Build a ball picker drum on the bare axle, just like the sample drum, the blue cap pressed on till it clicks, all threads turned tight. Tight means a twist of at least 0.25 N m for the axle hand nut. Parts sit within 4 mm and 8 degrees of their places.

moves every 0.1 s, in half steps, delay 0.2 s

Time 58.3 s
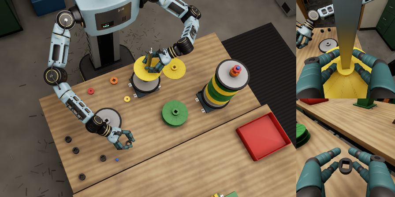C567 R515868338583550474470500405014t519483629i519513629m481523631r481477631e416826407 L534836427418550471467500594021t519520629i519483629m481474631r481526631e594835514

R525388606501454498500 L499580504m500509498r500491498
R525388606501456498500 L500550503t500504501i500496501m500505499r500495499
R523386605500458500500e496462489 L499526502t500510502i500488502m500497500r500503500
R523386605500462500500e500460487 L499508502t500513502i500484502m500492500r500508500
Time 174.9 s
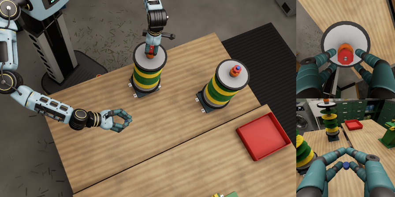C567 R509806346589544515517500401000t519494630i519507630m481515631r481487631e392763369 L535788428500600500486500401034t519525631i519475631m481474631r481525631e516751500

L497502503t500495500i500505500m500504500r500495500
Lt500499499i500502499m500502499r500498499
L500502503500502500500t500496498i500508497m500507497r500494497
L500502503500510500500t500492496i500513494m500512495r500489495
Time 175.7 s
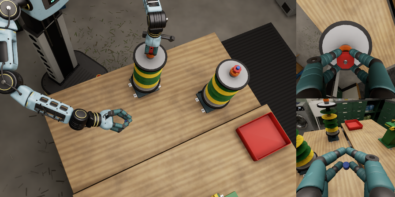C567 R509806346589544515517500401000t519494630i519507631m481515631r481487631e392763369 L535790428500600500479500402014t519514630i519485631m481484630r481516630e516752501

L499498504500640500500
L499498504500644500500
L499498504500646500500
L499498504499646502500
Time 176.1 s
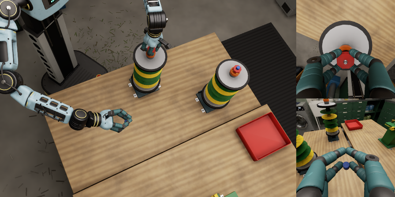C567 R509806346589544515517500401000t519494630i519507631m481515631r481487631e392763369 L535790428500600500422500437014t519514630i519485631m481484630r481516630e517749501

L499498504499646502500e504482501
L499500504499644502500
L500498503500644500500
L500498503500644500500
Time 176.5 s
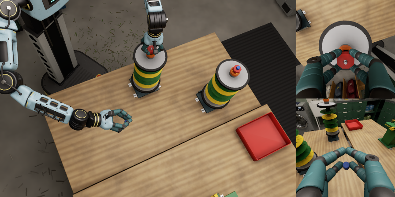C567 R509806346589544515517500401000t519494630i519507631m481515631r481487631e392763369 L535790428500600500401500512014t519514630i519485631m481484630r481516630e518747502

L500498503500646500500
L499500504500646500500
L499500504500646500500
L499498504500646500500e501486496
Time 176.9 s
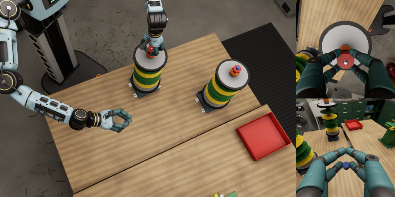C567 R509806345589544515517500401000t519494630i519507631m481515631r481487631e392763369 L535790428500600500440500580014t519514630i519485631m481484630r481516630e518746502

L499498504500646500500
L499498504500646500500
Ri500497498 L499500504500644500500
L499500504500644500500
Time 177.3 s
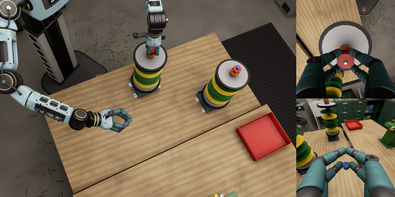C567 R509806346589544515517500401000t519494630i519507631m481515631r481487631e392763369 L535790428500600500516500599014t519514630i519485631m481484630r481516630e518744502

L497498503500644500500
Ri500497499 L497498503500646500500e500490497
L499498504500646500500
L499500504500646500500
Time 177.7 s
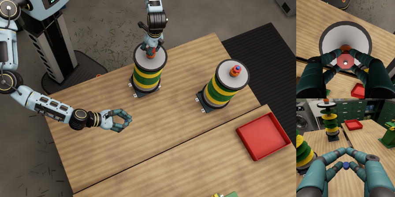C567 R509806346589544515517500401000t519494630i519507630m481515631r481487631e392763369 L535790428500600500582500558014t519514630i519485631m481484630r481516630e518744503

L500498503500646500500
L499498502500646500500e498490499
L497498503500646500500
L499500504500644500500
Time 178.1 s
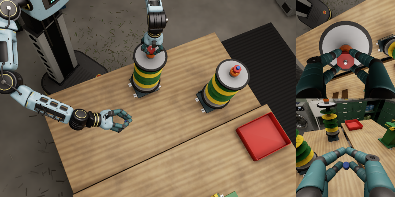C567 R509806346589544515517500401000t519494630i519507630m481515631r481487631e392763369 L535790428500600500598500481014t519514630i519485631m481484630r481516630e519742503

L499498504500638500500
L499498504498600499500
L499498504498558499500
hold
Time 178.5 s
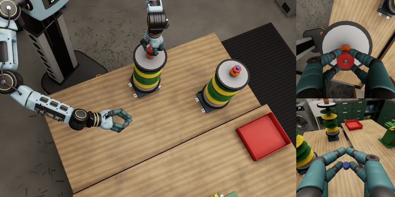C567 R509806346589544515517500401000t519494630i519507630m481515631r481487631e392763369 L535790428500600500556500417014t519514630i519485631m481484630r481516630e519741503

hold
hold
hold
Lt500497499i500506498m500506498r500494498
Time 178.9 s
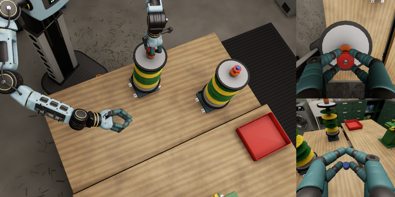C567 R509806346589544515517500401000t519494630i519507630m481515631r481487631e392763369 L535790428501600500542499409015t519515631i519484631m481483630r481517631e519742503

Ri500496499 Lt500499500i500499500m500501500r500501500
Lt500502500i500498500m500498500r500502500
Lt500504500i500496500m500496500r500504500
Lt500510500i500491500m500491500r500509500
Lt499511500i500490500m500489500r500510500
Lt499507500i500494500m500494500r500506500
Lr500502500
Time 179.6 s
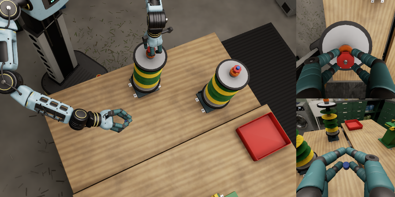C567 R509806346589544515517500401000t519494630i519507631m481515631r481487631e392763369 L535790428501600500542499409031t519524631i519476631m481476631r481524631e519741503

L497500503500476500500
L499500504500436500500
L499500504500396500500e498500493
L500498503500372500500
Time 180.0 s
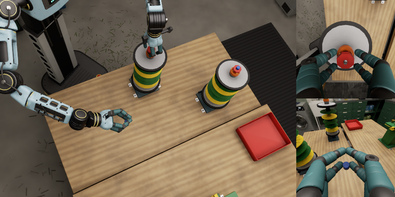C567 R509806346589544515517500401000t519494630i519507631m481515631r481487631e392763369 L535790428501600500552499414036t518526631i519474631m481473631r481526631e519742503

L500498503500364500500
L497498503500360500500
L497500503500360500500e497504492
L497500503500360500500
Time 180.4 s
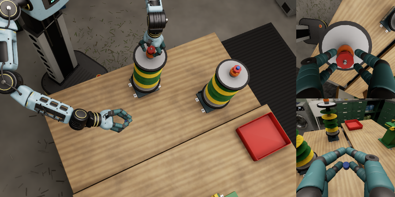C567 R509806346589544515517500401000t519494630i519507631m481515631r481487631e392763369 L535790428501600500595500470036t518526631i519474631m481473631r481526631e519742503

L499500504500360500500
L499500504500360500500
Ri500497498 L499498504498360499500
L500498503498360499500e498502496
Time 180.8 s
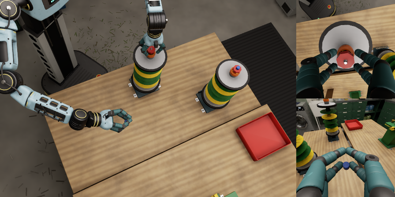C567 R509806346589544515517500401000t519494630i519507631m481515631r481487631e392763369 L535790428500600501589499545036t518526631i519474631m481473631r481526631e518743502

L499498504500358500500
L499498504500358500500
L499500504500360500500
L499500504498360499500
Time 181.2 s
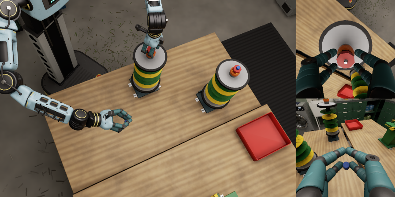C567 R509806346589544515517500401000t519494630i519507630m481515631r481487631e392763369 L535790428500600501532499595036t518526631i519474631m481473631r481526631e518744502

L499500504498360499500
L499498504498360499500e498506496
L499498504500360500500
L499498504500360500500
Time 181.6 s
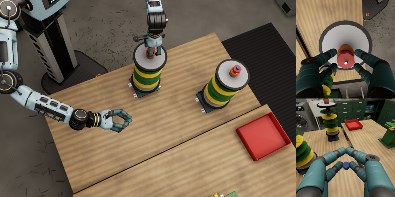C567 R509806346589544515517500401000t519494630i519507630m481515631r481487631e392763369 L535790428500600501456500590036t518526631i519474631m481473631r481526631e518746502

L499500504500360500500
L497500503498360499500e497508500
L499500502498360499500
L499498504498360499500
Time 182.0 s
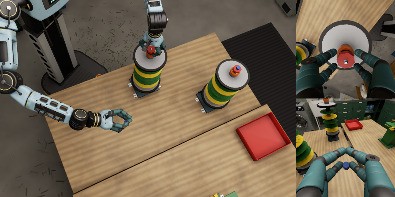C567 R509806346589544515517500401000t519494630i519507630m481515631r481487631e392763369 L535790428500600501406499534036t518526631i519474631m481473631r481526631e518747502

L499498504500360500500
L499498504500360500500
L497498503500358500500e495508493
L499500504498358499500
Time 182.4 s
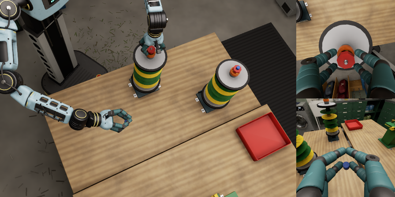C567 R509806346589544515517500401000t519494630i519507630m481515631r481487631e392763369 L535790428500600500409500458036t518526631i519474631m481473631r481526631e517749502

L499500504498376499500t500489500i500512500m500511500r500489500
L499500504500410500500
L499498504500446500500t500489500i500512500m500511500r500489500
L497500503500474500500t500496500i500505500m500504500r500495500
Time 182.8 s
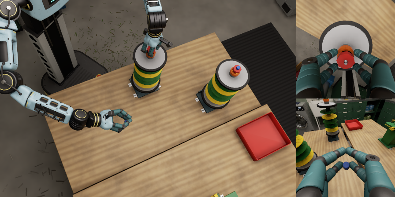C567 R509806346589544515517500401000t519494630i519507630m481515631r481487631e392763369 L535790428500600499457500409021t518519631i519481631m481480631r481520631e517751501

L499500502500496500500t500499499i500503499r500498499
L500500503500514500500t500496498i500507497m500507497r500493497
L500500503500544500500t500493497i500512495m500512495r500489495
L499500504500582500500r500488495
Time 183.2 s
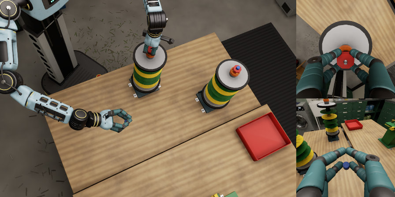C567 R509806346589544515517500401000t519494630i519507630m481515631r481487631e392763369 L535790428500600500466500406016t518516631i519484631m481483631r481517631e516751501

L499498504500614500500i500512495
L499498504500632500500e503486503
L499498504500638500500t500494498
L499498504500642500500
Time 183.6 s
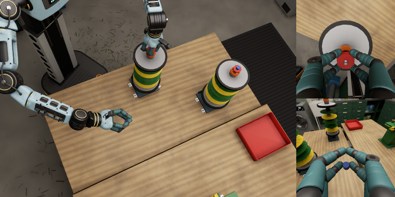C567 R509806346589544515517500401000t519494630i519507630m481515631r481487631e392763369 L535790428500600500423500436014t518515630i519485631m481484630r481516630e517750501

L499498504499642502500
L499498504499642502500e503486500
L499498504499642502500
L499498504500642500500
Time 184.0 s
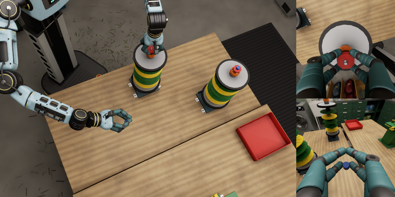C567 R509806346589544515517500401000t519494630i519507630m481515631r481487631e392763369 L535790428500600500400500508014t519515630i519485631m481484630r481517630e517748502

L499498504500642500500
L500498503500642500500
L500498503500642500500e501484496
L497498503500642500500
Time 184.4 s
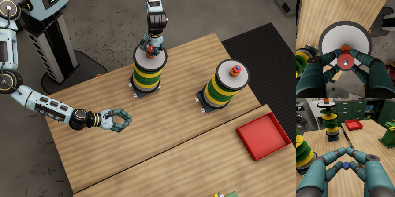C567 R509806346589544515517500401000t519494630i519507630m481515631r481487631e392763369 L535790428500600500435500576014t519515630i519485631m481484630r481517630e518747502

L499498504500642500500
L499498504500642500500
L499498504500642500500
L499498504500642500500
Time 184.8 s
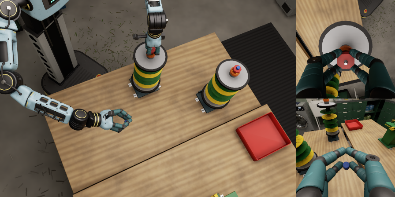C567 R509806346589544515517500401000t519494630i519507630m481515631r481487631e392763369 L535790428500600500508500600014t519515630i519485631m481484630r481517630e518745502

L499498504500642500500e501486496
L499498504500642500500
L499498504500642500500
L499498504500642500500
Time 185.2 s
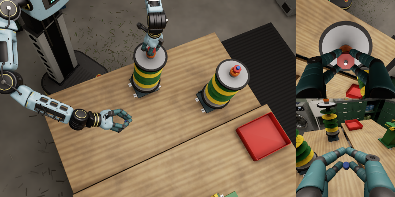C567 R509806345589544515517500401000t519494630i519507630m481515631r481487631e392763369 L535790428500600501576500565014t519515630i519485631m481484630r481517630e519743503

L497498503500642500500
L497498503500642500500
L497498503500642500500
L499498504500642500500e500492500
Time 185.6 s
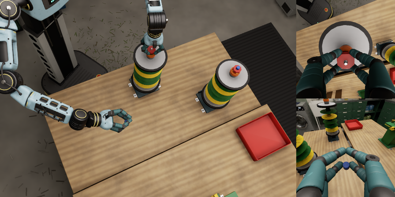C567 R509806346589544515517500401000t519494630i519507630m481515631r481487631e392763369 L535790428500600500600500492014t519515630i519485631m481484630r481517630e519743503

L499498504500642500500
L499498504500642500500
L499498504500620500500
L499498504500578500500
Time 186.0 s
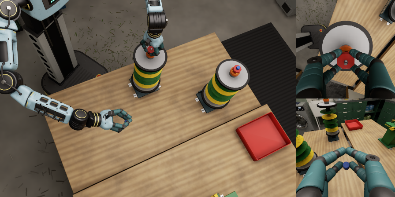C567 R509806346589544515517500401000t519494630i519507630m481515631r481487631e392763369 L535790428500600500565500424014t519515630i519485631m481484630r481517630e519742503

hold
hold
hold
hold
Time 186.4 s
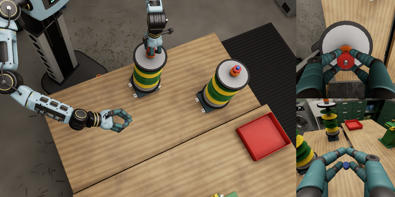C567 R509806346589544515517500401000t519494630i519507630m481515631r481487631e392763369 L535790428500600500536500407014t519515630i519485631m481484630r481517630e519742503

Lt500495499i501509497m501507498r501491497
Lt500498499i500503499m500502499r500497499
Lt500501500i500499500m500499500r500501500
Lt500503500i500497500m500497500r500503500
Lt500505500i500495500m500495500r500505500
Lt500509500i500490500m500491500r500509500
Li500491500
Lt500505501i500494500m500496501r500504501
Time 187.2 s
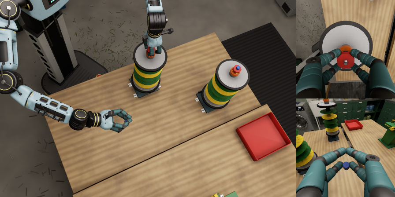C567 R509806346589544515517500401000t519494630i519507630m481515631r481487631e392763369 L535790428500600500536500407022t519519630i519481631m481480630r481520631e519742503

L499498502500494500500i500498500
Ri500496499 L499498502500458500500
L499498502500414500500e497498495
L499500504498380499500
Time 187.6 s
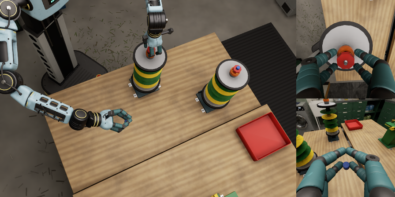C567 R509806346589544515517500401000t519494630i519507630m481515631r481487631e392763369 L535790428500600500538500407036t519526631i519474631m481474631r481526631e519742503

L499500504498364499500
L499500504498360499500
L499500504500360500500e497504495
L499498504500360500500
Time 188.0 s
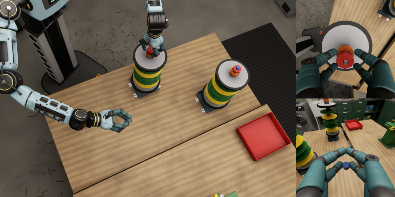C567 R509806346589544515517500401000t519494630i519507631m481515631r481487631e392763369 L535790428501600500585499447036t519526631i519474631m481474631r481526632e519742503

L499498504500360500500
L499498504500360500500
L499500504499358502500
L499500504500358500500e497504495
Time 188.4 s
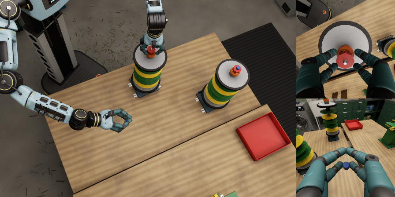C567 R509806346589544515517500401000t519494630i519507631m481515631r481487631e392763369 L535790428501600501598499521036t519526631i519474631m481474631r481526632e519743503

L499500504500358500500
L499500504500360500500
L499498504500360500500
L500498503498360499500
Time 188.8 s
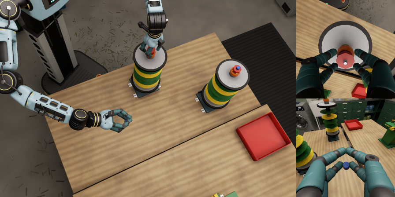C567 R509806346589544515517500401000t519494630i519507631m481515631r481487631e392763369 L535790428500600501554499584036t519526631i519474631m481474631r481526632e518744502

L500498503498360499500e498504496
L499498502498358499500
Ri500497498 L497498503500358500500
L497498503500358500500
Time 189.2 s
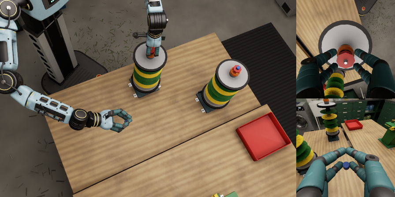C567 R509806346589544515517500401000t519494630i519507631m481515631r481487631e392763369 L535790428500600500480500598036t519526631i519474631m481474631r481526632e518745502

L499500504500360500500
Ri500497499 L499500504500360500500e497508497
L499500504498360499500
L499500504498360499500
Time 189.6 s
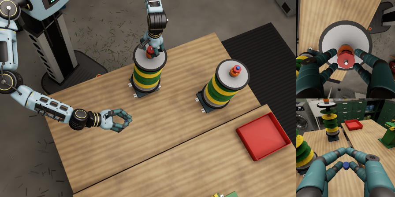C567 R509806346589544515517500401000t519494630i519507630m481515631r481487631e392763369 L535790428499600500417499555036t519526631i519474631m481474631r481526632e518747502

L499498504498358499500
L497498503500358500500
L497498503500358500500e495508493
L497500503500360500500
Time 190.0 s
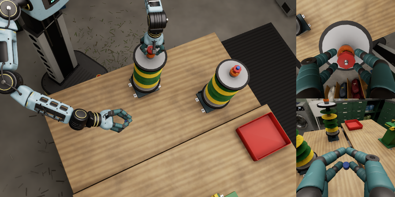C567 R509806346589544515517500401000t519494630i519507630m481515631r481487631e392763369 L535790428500600500402500481036t519526631i519474631m481474631r481526632e517749502

L499500504500366500500t500493500i500506500m500507500r500493500
L499500504500392500500t500487500i500512500m500513500r500487500
L499498504500426500500t500487500i500512500m500513500r500487500
Ri500496499 L499498504500460500500t500498499i500503499m500504499r500496499
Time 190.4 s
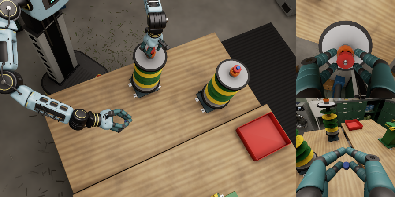C567 R509806345589544515517500401000t519494630i519507630m481515631r481487631e392763369 L535790428500600500442500418030t519523631i519476631m481477631r481523632e517751501

L499500504500484500500t500497498i500506498m500507497r500493497
L499500504500506500500t500494496i500510495m500512494r500489494
L499498504498526499500t500492497i500511496m500513495r500488495
L499498504498564499500
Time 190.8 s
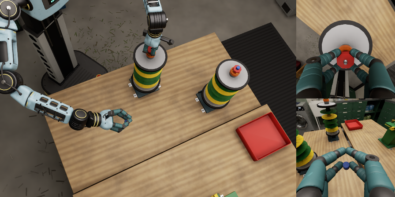C567 R509806346589544515517500401000t519494630i519507631m481515631r481487631e392763369 L535790428500600500464500407017t519516631i519483631m481483631r481516631e516751501

L499496504500598500500m500511496e503484503
L499498504500624500500
L500498503500636500500
L500498503500640500500
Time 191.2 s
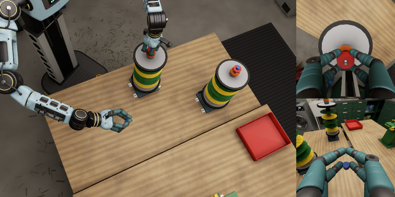C567 R509806346589544515517500401000t519494630i519507631m481515631r481487631e392763369 L535791428500600500433500425015t519515630i519484630m481485630r481516631e517750502

L500498503500640500500
L499498504500640500500
L499496504499640502500e503484500
L499496504499642502500
